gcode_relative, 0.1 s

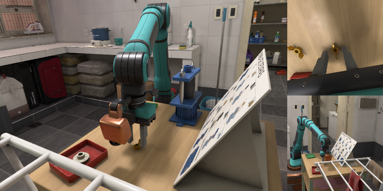R 846 -17 830, 0 0 -100, 31 95 0, 36. Camera 1333 107 1170, -91 -18 -36, -18 98 -5

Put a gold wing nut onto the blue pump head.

G91 G1 X-0.1 Y0.1 Z-3.6
